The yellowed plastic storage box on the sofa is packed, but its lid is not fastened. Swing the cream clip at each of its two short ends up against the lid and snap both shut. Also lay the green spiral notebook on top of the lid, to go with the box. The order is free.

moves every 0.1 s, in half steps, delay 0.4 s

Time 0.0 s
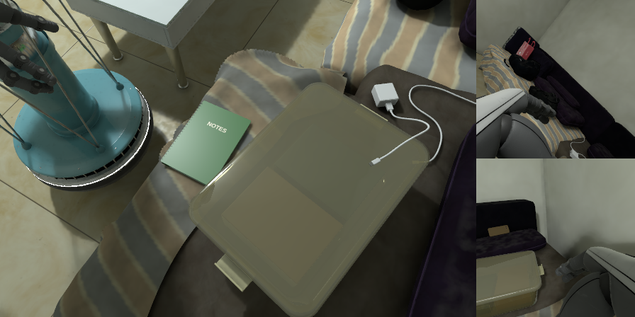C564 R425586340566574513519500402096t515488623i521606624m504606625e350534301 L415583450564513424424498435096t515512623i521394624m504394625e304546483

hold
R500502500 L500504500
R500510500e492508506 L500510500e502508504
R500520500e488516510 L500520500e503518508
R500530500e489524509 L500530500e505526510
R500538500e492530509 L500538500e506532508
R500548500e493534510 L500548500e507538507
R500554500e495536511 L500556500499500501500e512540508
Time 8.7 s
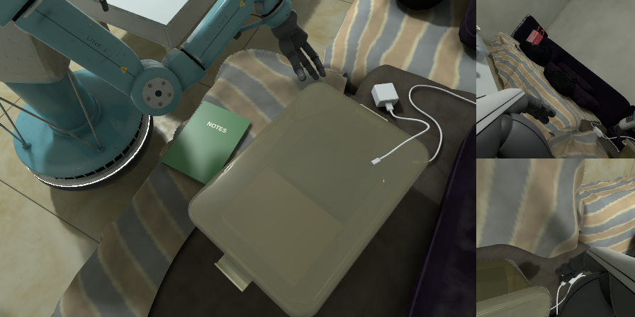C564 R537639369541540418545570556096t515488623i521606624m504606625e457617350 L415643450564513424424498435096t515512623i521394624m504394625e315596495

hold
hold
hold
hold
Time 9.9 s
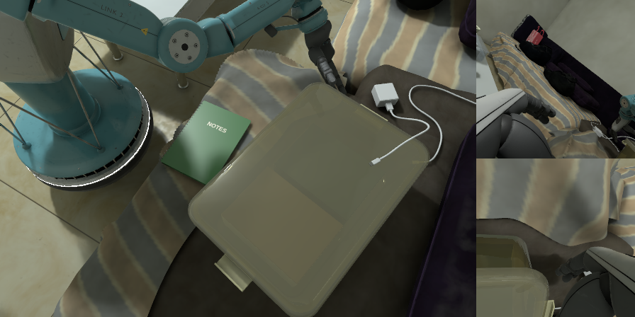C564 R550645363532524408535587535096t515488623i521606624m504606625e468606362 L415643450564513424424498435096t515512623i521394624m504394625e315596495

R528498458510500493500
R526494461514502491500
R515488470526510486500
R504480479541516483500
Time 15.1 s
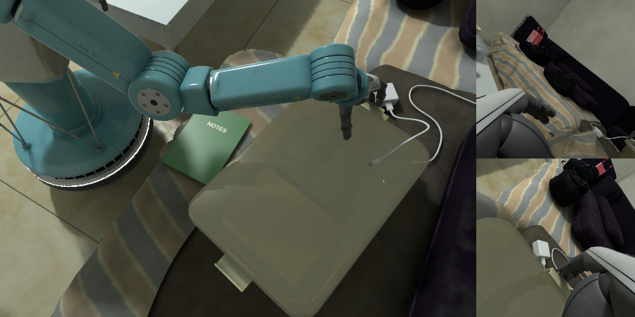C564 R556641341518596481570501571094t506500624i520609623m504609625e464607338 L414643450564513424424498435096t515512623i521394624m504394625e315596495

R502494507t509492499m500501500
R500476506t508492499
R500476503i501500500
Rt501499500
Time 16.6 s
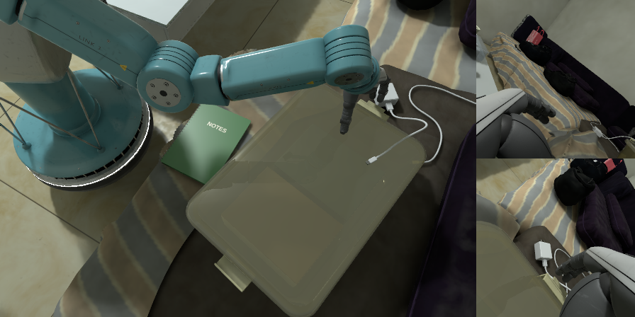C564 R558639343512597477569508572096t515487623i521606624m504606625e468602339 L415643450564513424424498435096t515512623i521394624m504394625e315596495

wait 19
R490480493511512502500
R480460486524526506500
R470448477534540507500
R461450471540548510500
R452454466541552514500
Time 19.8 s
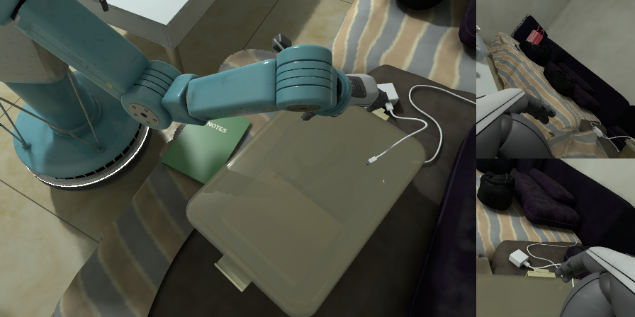C564 R540621332497596528599498515096t515487623i521606624m504606625e460610335 L415643450564513424424498435096t515512623i521394624m504394625e315596495

R437488459536556517500e451524473
R435488458534556516500e440524465
R434490460534558513500e435524467
R434494462534558513500e431524471
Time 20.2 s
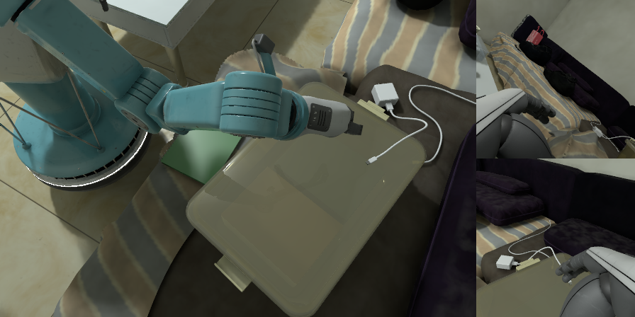C564 R527616325504584554596511476096t515487623i521606624m504606625e455615337 L415643450564513424424498435096t515512623i521394624m504394625e315596495

R434498462534558513500e427522472
R432500461533560512500e423518477
R430502461531560510500e419516481
R427506461530560509500e415514486
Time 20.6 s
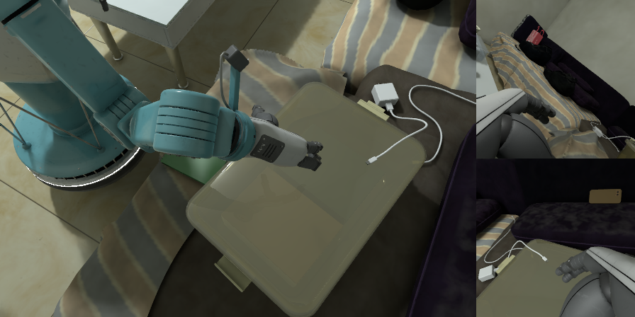C564 R514613317522569569577531444096t515487623i521606624m504606625e443620331 L415643450564513424424498435096t515512623i521394624m504394625e315596495

R427512461530562509500e411510490
R428516463529562508500e407506497
R428522463527562506500e404502503
R430530464526564505500e401500511
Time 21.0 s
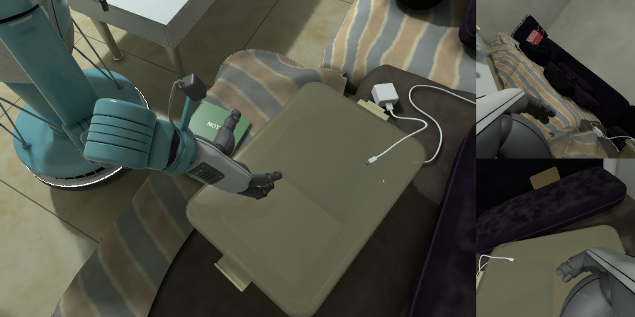C564 R501612308548555568545552427096t515487623i521606624m504606625e427625326 L415643450564513424424498435096t515512623i521394624m504394625e315596495

R430538464524564506500e404498520
R431554465520558508500e412494530
R435568467516550509500e426496538
R451568473510534510500e452500537
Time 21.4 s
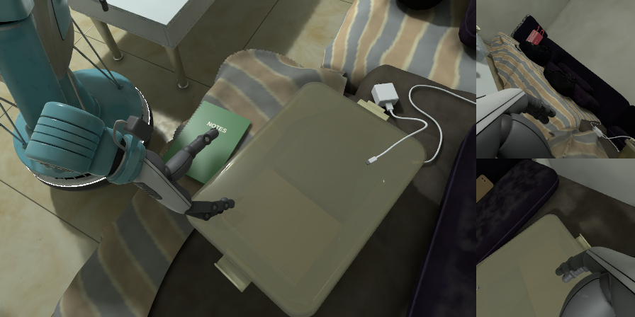C564 R486615300573546551508568427096t515487623i521606624m504606625e407626326 L415643450564513424424498435096t515512623i521394624m504394625e315596495

R467558483506518508500
R481544491
R491530495502502504500
R497516497
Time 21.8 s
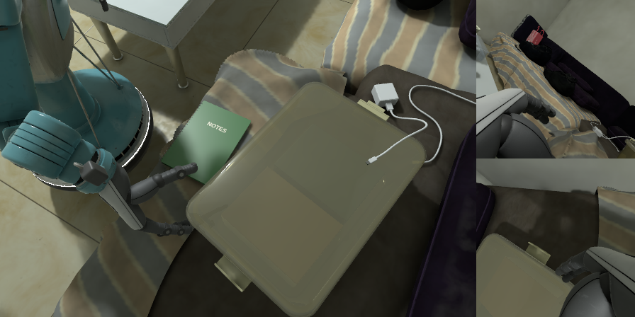C564 R472626291587544523476578442096t515487623i522606624m504606625e388626332 L415643450564513424424498435096t515512623i521394624m504394625e315596495

R499506499
hold
hold
hold
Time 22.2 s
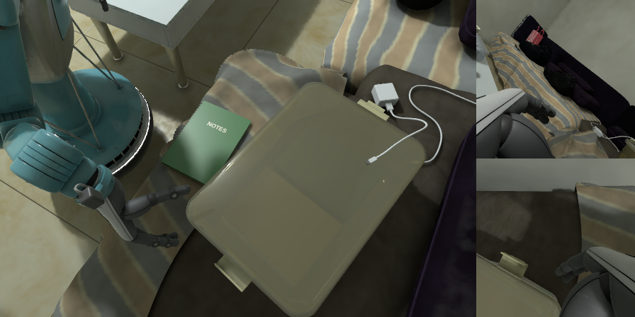C564 R467636288586547518468578447096t515487623i521606624m504606625e384626337 L415643450564513424424498435096t515512623i521394624m504394625e315596495

hold
R501498499
R501496499
hold
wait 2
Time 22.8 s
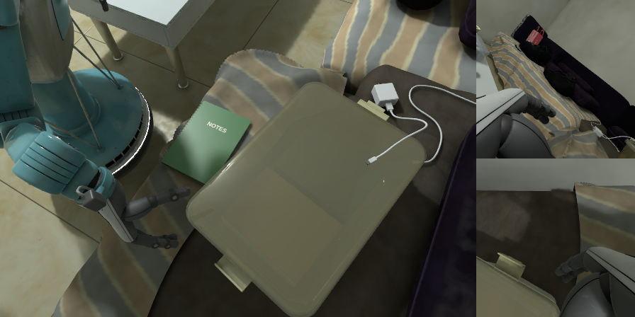C564 R467636288586548517467578447096t515487623i521606624m504606625e384626337 L415643450564513424424498435096t515512623i521394624m504394625e315596495

R500500500500502500500
hold
hold
hold
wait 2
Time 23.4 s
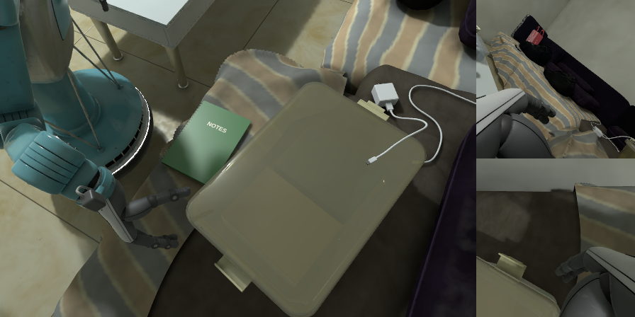C564 R467636288586548517467578447096t515487623i521606624m504606625e385626336 L415643450564513424424498435096t515512623i521394624m504394625e315596495

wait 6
R514518491504498496500
R529538481508498494500
R537552475511498494500 L500500500
R539552476511498494500
R540542475
R543530472
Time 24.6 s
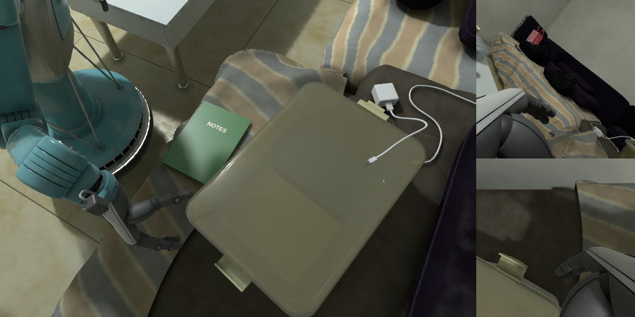C564 R469638287587546518469580448096t515487623i521606624m504606625e385626336 L415643450564513424424498435096t515512623i521394624m504394625e315596495

R544516470
R546504472494500503500
R544500473492500506500
R543498475490502507500
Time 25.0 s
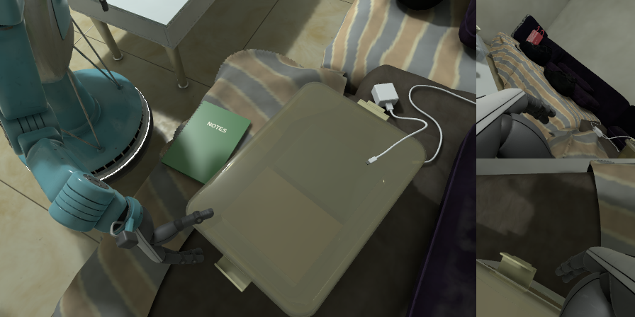C564 R478648281588542522472584453096t515487623i522606624m504606625e392628334 L415643450564513424424498435096t515512623i521394624m504394625e315596495

R538490483483500515500
R531482493474498525500
R527474501466496534500
R527470506464496541500
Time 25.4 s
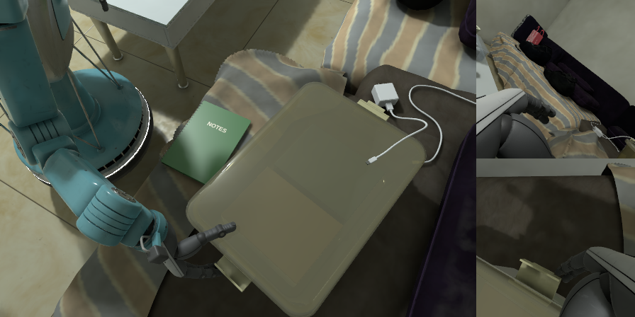C564 R486649276587544521471582450096t515487623i521606624m504606625e401627328 L415643450564513424424498435096t515512623i521394624m504394625e315596495

R531468508472496548500
R536470506483496553500i501493503
R537478505488500557500i501490504e596444445
R535484503487502554500i500489504e596442459
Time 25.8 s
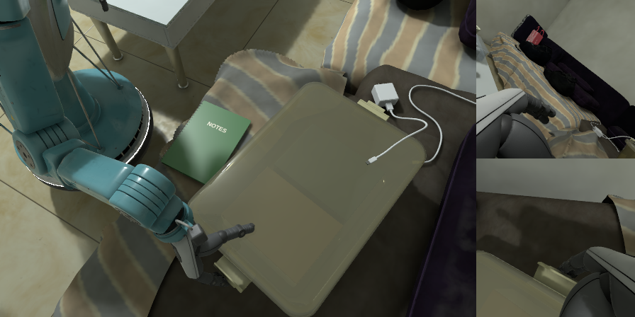C564 R493646274576564511457562435096t515487623i521610622m504606625e407624322 L415643450564513424424498435096t515512623i521394624m504394625e315596495

R526498505486502544500i501490504e576458481
R513510510485502533500i501493502e551476496
R506518514484500523500
R503520514484498517500i500492502
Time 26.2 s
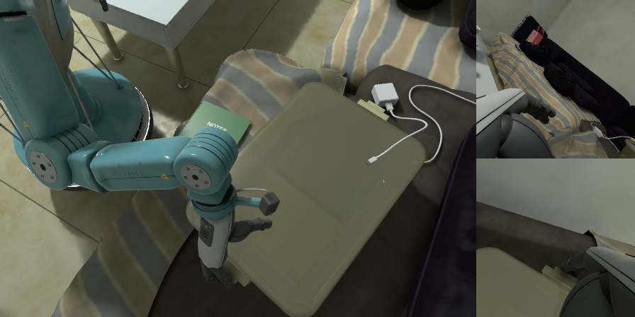C564 R498642274545589500438532428096t515487623i521609623m504606625e423615311 L415643450564513424424498435096t515512623i521394624m504394625e315596495

R500518514492498512500
Rt498503501i499493502
hold
Rt496506502i498492502
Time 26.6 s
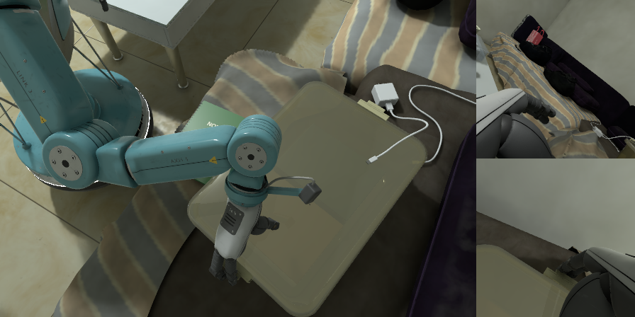C564 R500643274525596490432510427096t516486622i522607624m504606625e435609308 L415643450564513424424498435096t515512623i521394624m504394625e315596495

Rt496510503i498489504m500499500
R502522510497498506500t496513503i499492503m500493500
R503526514496498507500t497515502i499493502m500488500
R502530516t497514502i499498501m500494500
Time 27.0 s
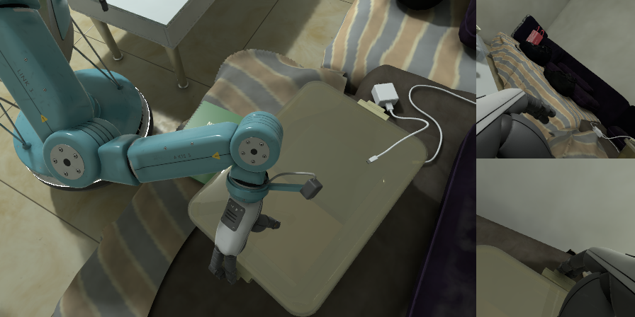C564 R499643275523596487432506427096t518484622i522607624m504606625e435609308 L415643450564513424424498435096t515512623i521394624m504394625e315596495

R503534517t497513502m500502500
R503536517498500511500t496513502
R505536515
R505538515m500498501
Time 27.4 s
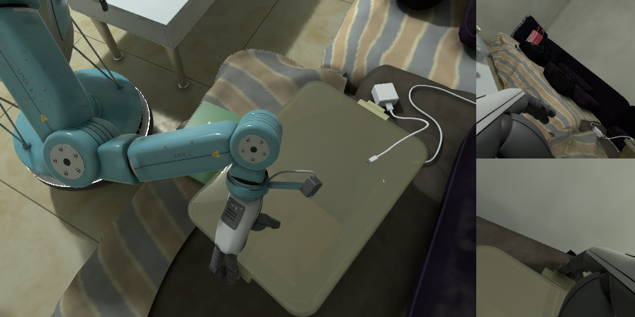C564 R500642275523596486432506427096t519485622i522608623m504603625e435609309 L415643450564513424424498435096t515512623i521394624m504394625e315596495

R505538515e510498504
Rm500497501
hold
Rt496507502i499490504m500494501
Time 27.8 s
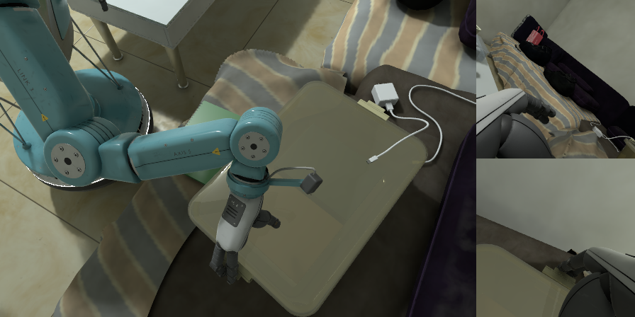C564 R500642276524596486432507427096t519490623i523613621m504609625e435609309 L414643450564513424424498435096t515512623i521394624m504394625e315596495

Rt496514502i498486505m500492501
Rt496521503i498482506m500489501
Rt496525503i498481507
Rm500490501
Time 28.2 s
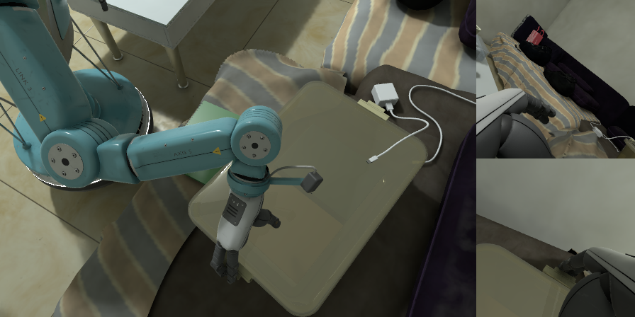C564 R500642276525596486433507427096t520491623i523614621m504611625e435608308 L414643450564513424424498435096t515512623i521394624m504394625e315596495

R505540515499500510500t497534503i498476507m500488502
R503542514t497534502
R503544514500500508500t497535501i498476506m500489501
R503546514503498508500t497535501i498475506m500489501
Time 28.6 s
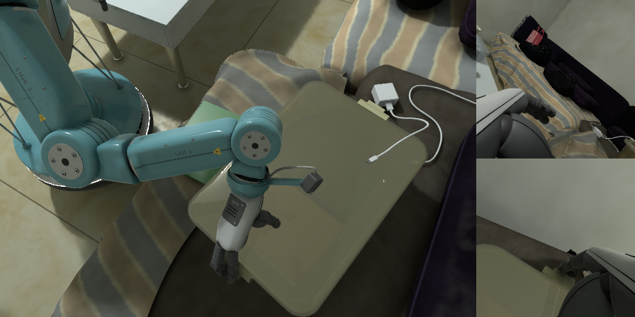C564 R500642276524596486432506427096t520491624i522611622m504607625e435608308 L414643450564513424424498435096t515512623i521394624m504394625e315596495

R505548515503498508500t496533500i498475506m500489501
Rt495532499i498475506m500489501
R505548518t495532499i498474506
Rt495533499i498473506m500488501
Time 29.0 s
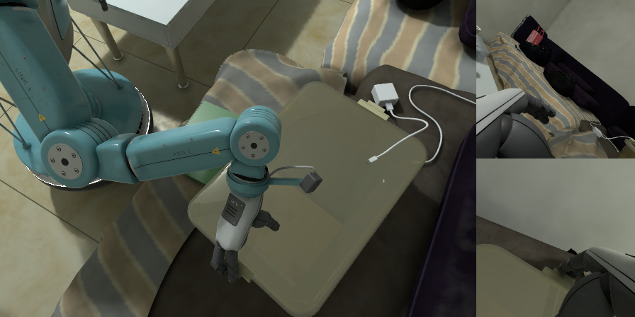C564 R500642276526596486432508427095t521497625i523610623m504605625e435608308 L414643450564513424424498435096t515512623i521394624m504394625e315596495

Rt495534499i498472507
R506548517t495535498i498471506
Rt495536498i498470507m500487502
Rt495536497m500486501
Rt496537497i498469506
Rt496538497i497468507
Rt496537496i497468506m500485501
R505550515t496535496
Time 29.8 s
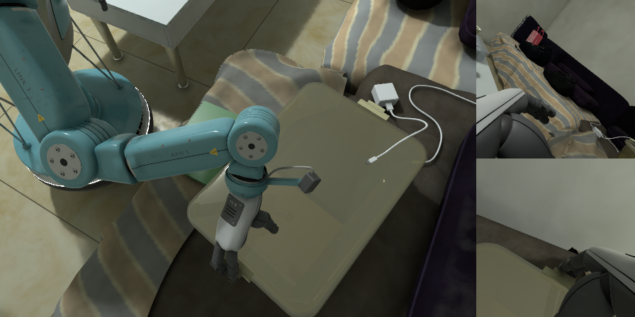C564 R500642276527595487432509427091t522502626i523610622m504605625e435608308 L414643450564513424424498435096t515512623i521394624m504394625e315596495

R500544511500500511500t494520500i498476506m500490501
R495536506499500510500t492495501i499489504m500497501
R492524500504500507500t491481497i499497501m500503500
R489510498509500503500t490478495i499499500m500505499e488492489
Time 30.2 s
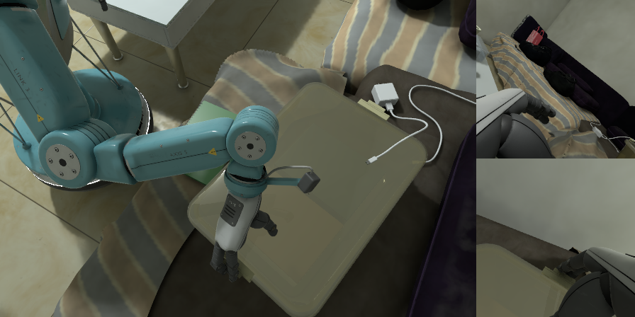C564 R500641276527595487432510427086t524506626i522610623m504605625e434609308 L414643450564513424424498435096t515512623i521394624m504394625e315596495

R491488497t489480494e485464464
R493468499t493487496m500502500e490438447
R496474499t499497499i499502499e495452462
Rt501503501
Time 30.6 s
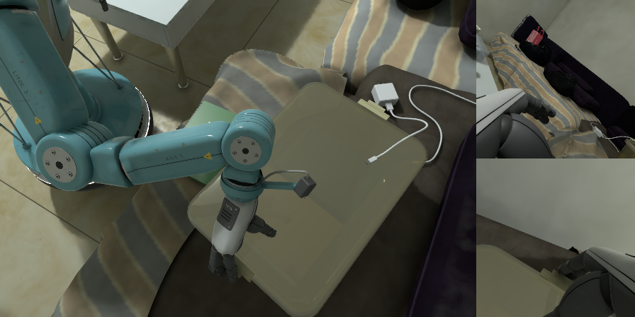C564 R499642275528595489432512427091t522498626i522605624m504603626e433609307 L415643450564513424424498435096t515512623i521394624m504394625e315596495

Rt502505502i500504499
hold
hold
hold
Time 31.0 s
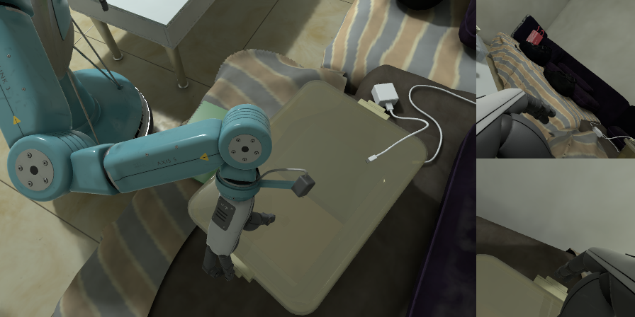C564 R498637275527596490432512427096t513484621i521602626m504607625e431600299 L415643450564513424424498435096t515512623i521394624m504394625e315596496

R500504500
hold
hold
hold
hold
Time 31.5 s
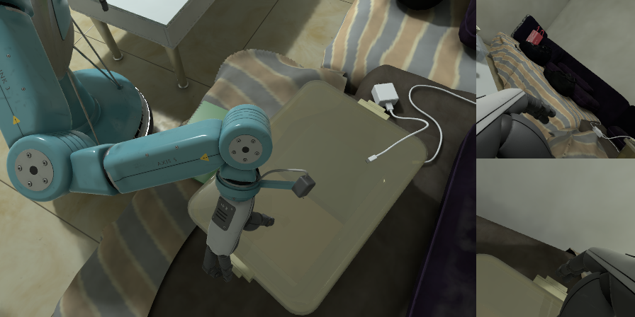C564 R498638275527596490432512427096t515488623i521604625m504607626e431600299 L415643450564513424424498435096t515512623i521394624m504394625e315596496

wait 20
R497490503507484498500t500510502i500494501m500494500
R495478506514468497500t500516502i500489501m500488500
R492470509517452497500t500515501i500489500
R492470514518440495500t500511500m500489500
R489472520517432494500t500509499i500493499m500488500
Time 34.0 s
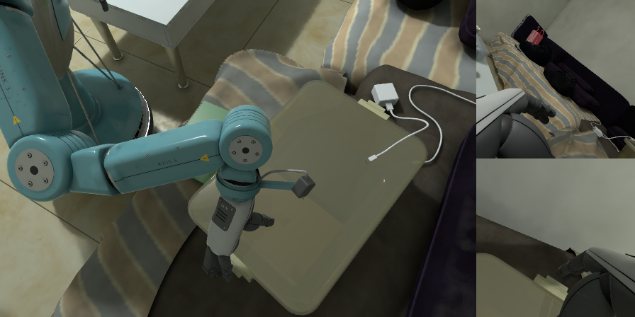C564 R498638275527596490432512427096t515488623i521605625m504607626e431600299 L415643450564513424424498435096t515512623i521394624m504394625e315596495

R488476524514430494500t500511500i500489500m500488500
R488480527511430494500t500505500i500488500m500488500
R490486529508430494500t500504500i500495500m500495500
R487490532504428493500t500503500i500496500m500495500e455502501
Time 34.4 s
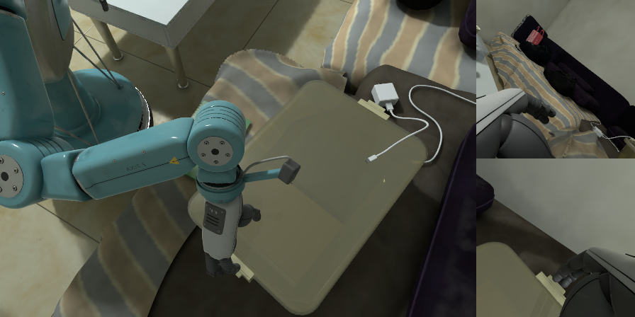C564 R496633278529595511459523412074t515504625i521592626m504594626e422598296 L415643450564513424424498435096t515512623i521394624m504394625e315596496

R487490534498428490500t500498500i501500500m500499500e455500501
R487492537495430487500t501508499i500493499m500495499
R488496541493432487500t500501500i500499500m500499500
R487498543490432488500t500509499i500494499m500496499
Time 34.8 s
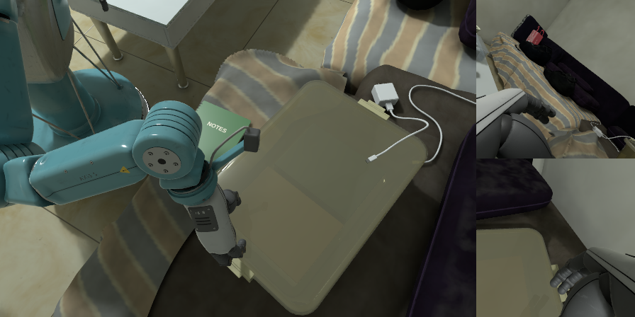C564 R494628284522592532508531405053t515512625i521581625m504581626e411600295 L415643450564513424424498435096t515512623i521394624m504394625e315596496

R487500543488430486500t500498500i500502500m500501500
R486502544485432483500t500498500
R486504550482434481500
R485508551480436478500
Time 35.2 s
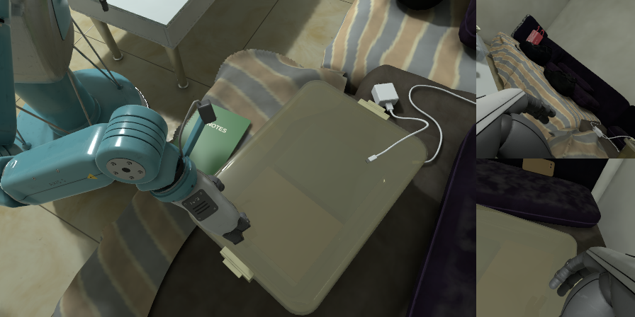C564 R491626292511592538556526421045t516517624i521576625m504577625e402600297 L415643450564513424424498435096t515512623i521394624m504394625e315596496

R486512550477436478500
R486514550475438477500
R486516553472440474500
R486522556470442474500
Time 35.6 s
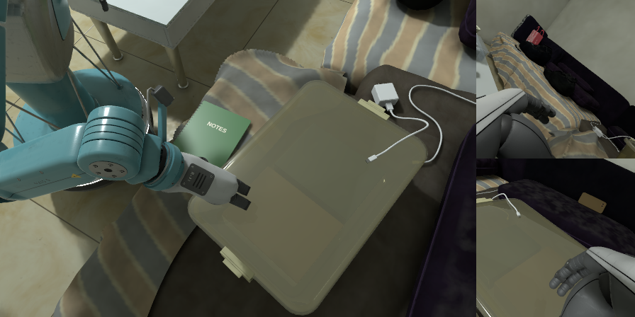C564 R488627302505595531589510457047t515516624i521578625m504578625e394602299 L415643450564513424424498435096t515512623i521394624m504394625e315596495

R488526557465444473500
R489532558464446471500
R492536558462448470500
R496544560458452469500
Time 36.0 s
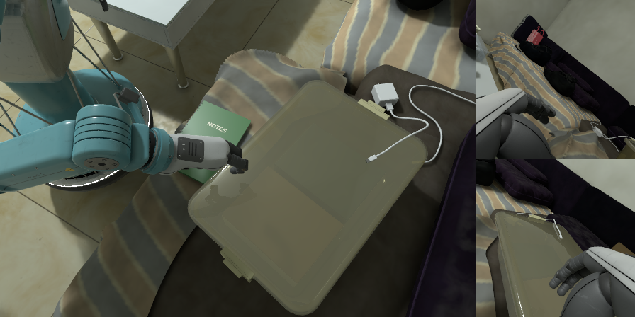C564 R485630312511598516599489500048t515515624i521578625m504578625e386603303 L415643450564513424424498435096t515512623i521394624m504394625e315596495

R500554561454454470500
R509566558451458473500
R516574553451462476500
R523572543457470481500
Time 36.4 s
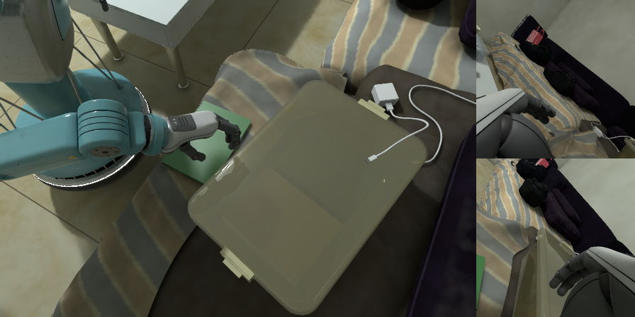C564 R483635322526597500589477538048t515515624i521578625m504578625e379604307 L415643450564513424424498435096t515512623i521394624m504394625e315596495

R525564532467478488500
R522548521479488496500
R516530509490494502500
R507514504e512512508
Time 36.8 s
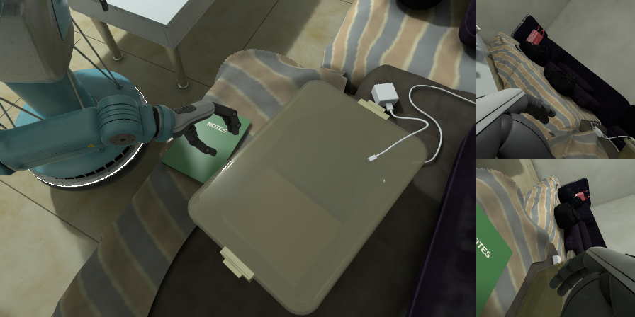C564 R486649335550583478564481575048t515515624i521578625m504578625e378607310 L415643450564513424424498435096t515512623i521394624m504394625e315596495

Re502506507
R500500500
hold
hold
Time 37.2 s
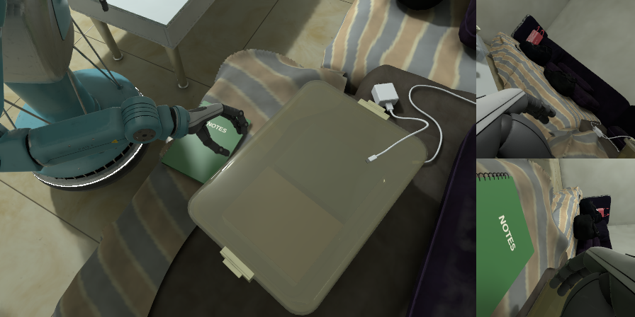C564 R490658340557576470555492583048t515515624i521578625m504578625e383613314 L415643450564513424424498435096t515512623i521394624m504394625e315596495

hold
hold
R499498499
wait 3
R508524497
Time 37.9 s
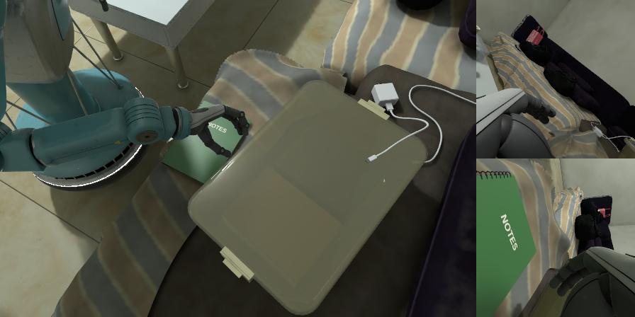C564 R491660340557577470554493584048t515515624i521578625m504578625e384614314 L415643450564513424424498435096t515512623i521394624m504394625e315596495

R514546494
R514556494
R511552494
R506544497
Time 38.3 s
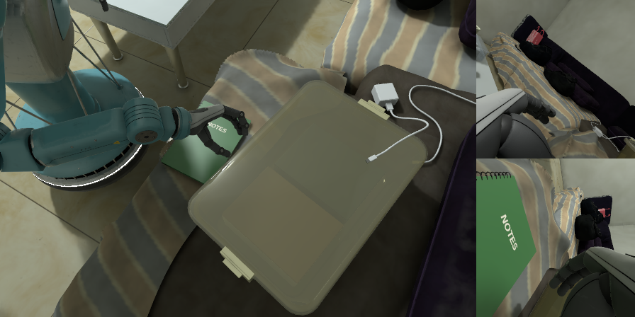C564 R491659339557577470554493584048t515515624i521578625m504578625e384614314 L415643450564513424424498435096t515512623i521394624m504394625e315596495

R497532503
R482518510
R471508516
R465502519
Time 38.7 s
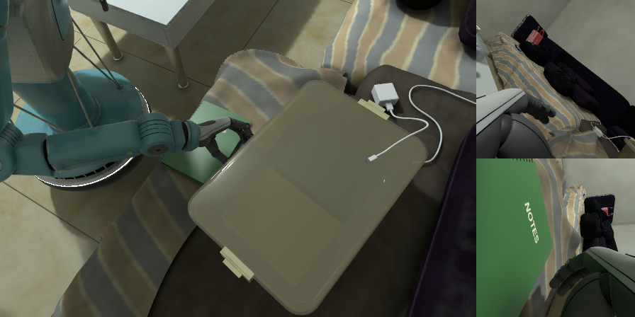C564 R493670338557577470554493584048t515515624i521578625m504578625e388615314 L415643450564513424424498435096t515512623i521394624m504394625e315596495

R464500521
R461500521
R465496519
R478474512
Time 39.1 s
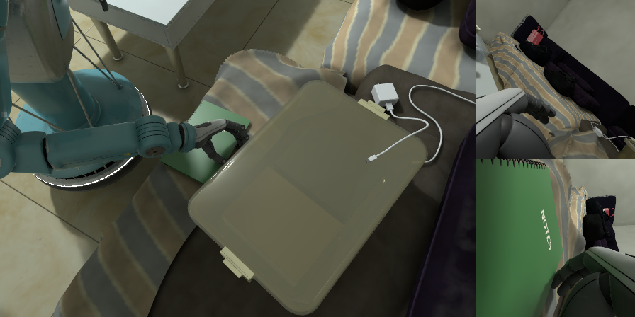C564 R490674341557576470554493584048t515515624i521578625m504578625e386616316 L415643450564513424424498435096t515512623i521394624m504394625e315596495

R493450504499500501500i501500501
R502438504494500503500
R503440506486498509500e500510514
R491456519471492519500
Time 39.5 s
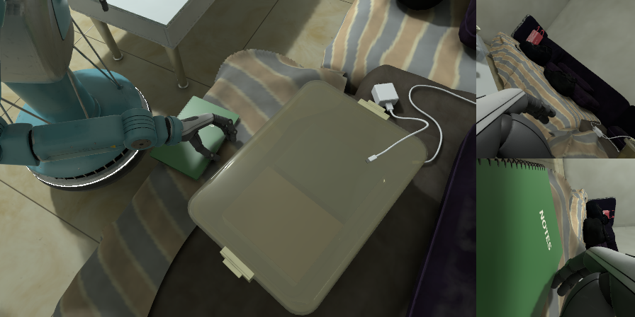C564 R482673345557577470554493584048t514515624i521578625m504578625e378615320 L415643450564513424424498435096t515512623i521394624m504394625e315596495

R471474533454484531500
R447488541447478536500
R425498542446472534500
R409506544449466531500i499500499
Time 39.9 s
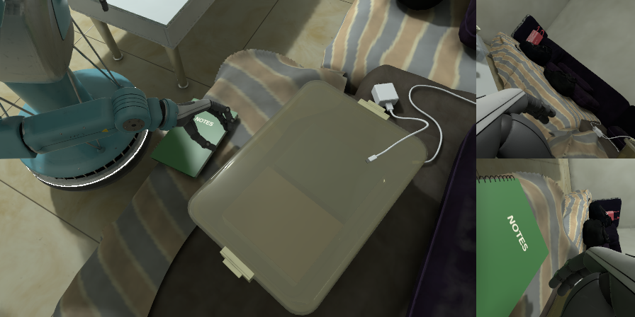C564 R482661346553577465553502585048t515515624i522578626m504578625e376615322 L415643450564513424424498435096t515512623i521394624m504394625e315596495

R405512545451462531500
R402520545454458528500e491504516
R401526544454454525500
R405530540455452521500
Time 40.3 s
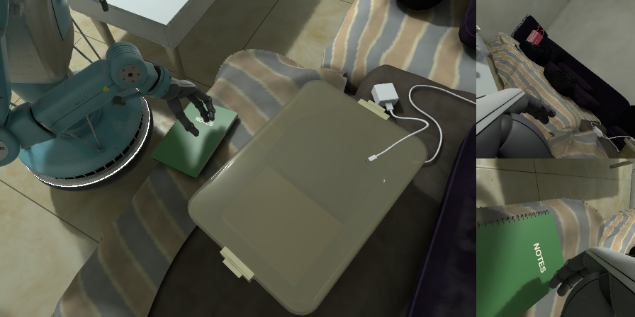C564 R469659354544571445533544583048t515515624i522578626m504578625e381620325 L415643450564513424424498435096t515512623i521394624m504394625e315596495

R416534534457450517500
R430542528456448511500
R448548520458446507500
R480554509460448501500
